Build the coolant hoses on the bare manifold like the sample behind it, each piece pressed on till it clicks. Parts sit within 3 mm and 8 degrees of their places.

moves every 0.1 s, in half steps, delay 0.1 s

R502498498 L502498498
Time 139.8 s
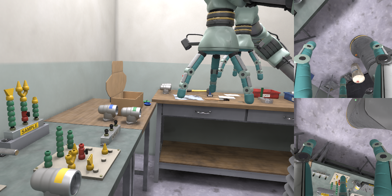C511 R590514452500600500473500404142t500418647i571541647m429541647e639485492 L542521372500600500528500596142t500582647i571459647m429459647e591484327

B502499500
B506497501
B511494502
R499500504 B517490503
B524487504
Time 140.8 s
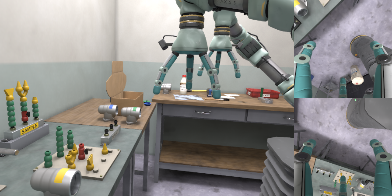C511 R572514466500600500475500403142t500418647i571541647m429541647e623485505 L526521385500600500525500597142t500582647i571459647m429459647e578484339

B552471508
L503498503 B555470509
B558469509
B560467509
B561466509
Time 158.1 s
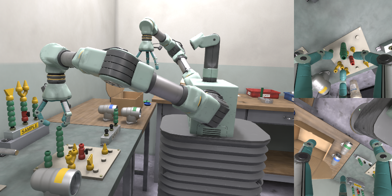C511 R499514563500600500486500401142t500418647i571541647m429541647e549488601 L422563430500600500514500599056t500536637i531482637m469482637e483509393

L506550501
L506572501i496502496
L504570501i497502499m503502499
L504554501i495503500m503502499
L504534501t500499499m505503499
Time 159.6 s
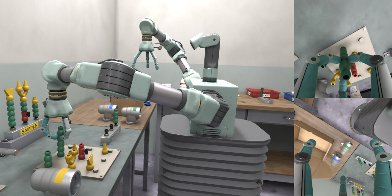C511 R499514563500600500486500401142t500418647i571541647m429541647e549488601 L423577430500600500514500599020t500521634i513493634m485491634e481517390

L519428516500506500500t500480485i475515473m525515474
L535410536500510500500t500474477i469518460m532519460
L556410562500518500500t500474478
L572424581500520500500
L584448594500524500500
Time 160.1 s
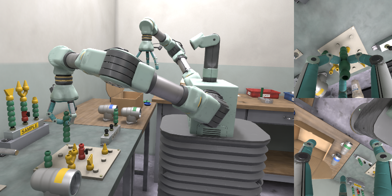C511 R499514563500600500486500401142t500418647i571541647m429541647e549488601 L428563437500600500521500598019t500520633i513492633m486491633e484509392

L590466602500524500500
L594480605500524500500
L593490607500524500500
L592500602500522500500
L587508597500520498500
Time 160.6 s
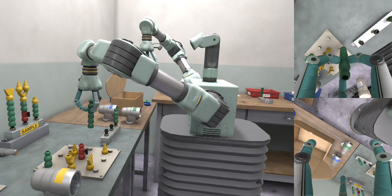C511 R499514563500600500486500401142t500418647i571541647m429541647e549488601 L448557460499600499539501592019t500520633i513492633m486491633e484502400

L573514580502514498500
L553516559
L530512531
L516506512
hold
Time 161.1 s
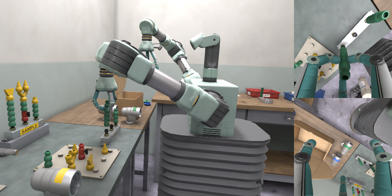C511 R499514563500600500486500401142t500418647i571541647m429541647e549488601 L458560472500600500544500590019t500520633i513492633m486491633e482503405

hold
hold
hold
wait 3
L501498496t500475479i467517460m531520460
hold
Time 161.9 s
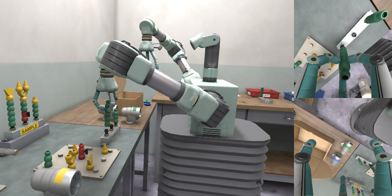C511 R499514563500600500486500401142t500418647i571541647m429541647e549488601 L458560472500600500544500590019t500520633i513492633m486491633e482503405

hold
L497504495
L495510493498500498500
L495518493
L497524495
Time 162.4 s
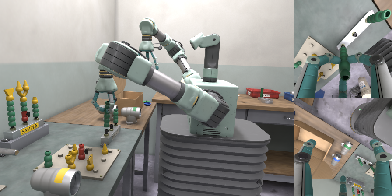C511 R499514563500600500486500401142t500418647i571541647m429541647e549488601 L458561471501600500544500590019t500520633i513492633m485491633e482503405

L500532498
L500536498
L502536498
L503532497
L503530497
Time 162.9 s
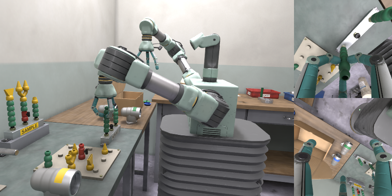C511 R499514563500600500486500401142t500418647i571541647m429541647e549488601 L457567471501600500544500590019t500520632i513492633m485491633e480507405

L501536496t500475478i469519461m532519462
L499536496
hold
L501524496
L503512497
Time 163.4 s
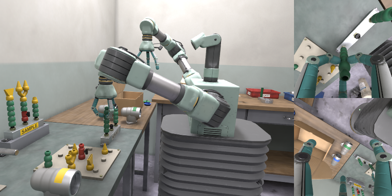C511 R500514563500600500486500401142t500418647i571541647m429541647e548488601 L457568471500600501544499590020t500520631i513492632m485491632e480508404

L503500497
L503492497
L503490497
L505490497
hold
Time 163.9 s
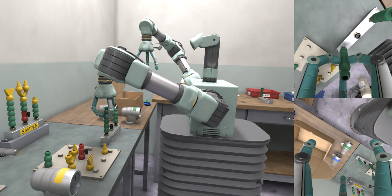C511 R499514563500600500486500401142t500418647i571541647m429541647e549488601 L457568471502600499544500590019t500520632i513492633m485491633e480507405

hold
L503494497t500480485i474515473m527516473
Lt500492496i489506493m511506493
L503478497t500501500i501500500m499500500
L503456497t500502500i502499500m498499500
L503422497t500503499i503498500m497498500
L502400490502502500500t500503498i503498499m496498499
